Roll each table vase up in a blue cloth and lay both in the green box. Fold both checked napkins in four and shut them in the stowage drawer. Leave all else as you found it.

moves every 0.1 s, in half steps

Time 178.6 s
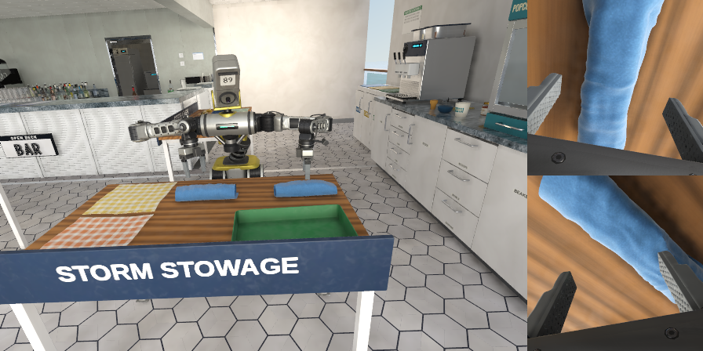C522 R418613543505600492562503578080e350569575 L543621543500600500495500400099e574578607

R483484497497532498500
R483484497497532498497
R483484497498532496500
R483484497498532496497
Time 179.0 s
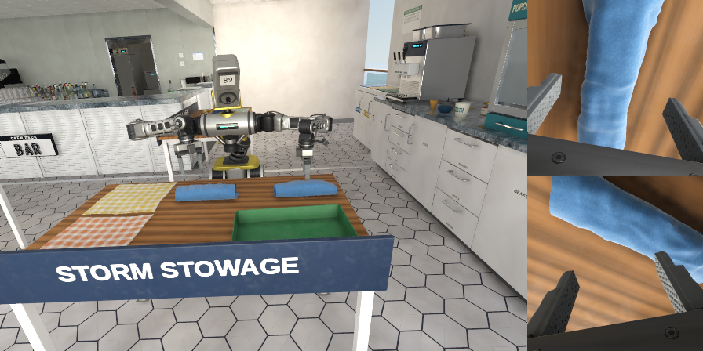C522 R414609542505599489580503560074e347567578 L543621543500600500495500400099e574578607

R481484496498532496500
R481484496498532496497
R483484497497532498500e488486512
R483484497497534498497
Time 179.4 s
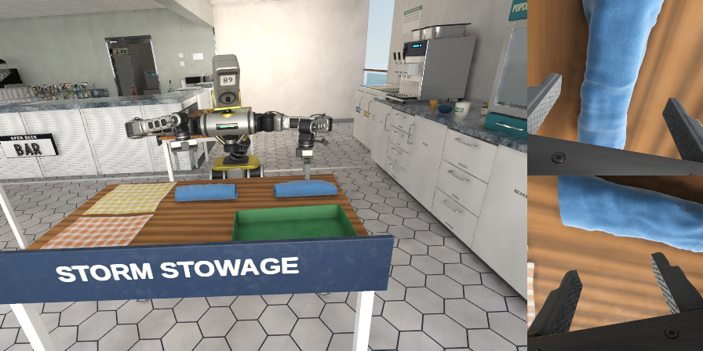C522 R410606542504599485593502538068e344565580 L543621543500600500495500400099e574578607

R483484497498534496500
R481484496498532496497
R488488497499522497500
R496494500498510499497
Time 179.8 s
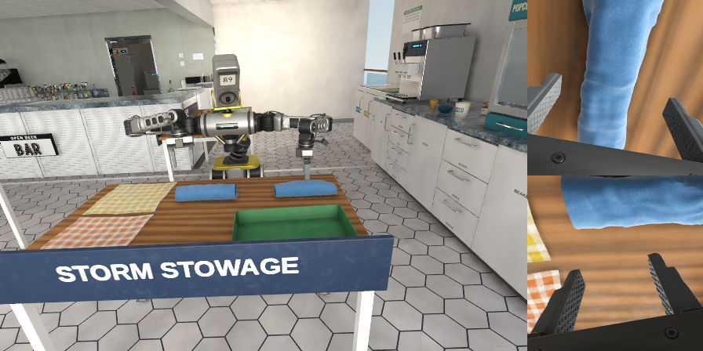C522 R407602541503599483599500516062e343564582 L543621543500600500495500400099e574578607

hold
R500500500500500500497
hold
R500502500500498500497
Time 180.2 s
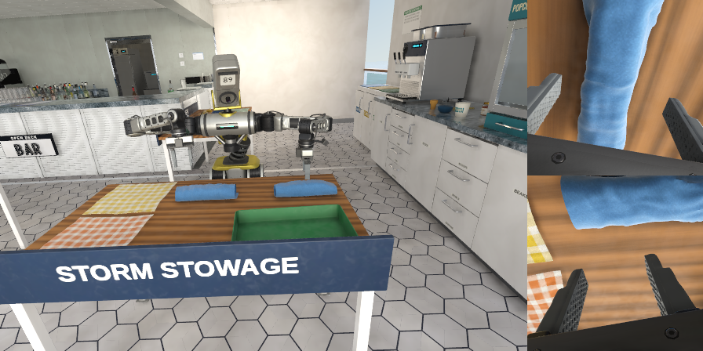C522 R407602541503598483599500515056e342564582 L543621543500600500495500400099e574578607

hold
R500500500500500500497 L500508500
L501528503
L501546503501498498500
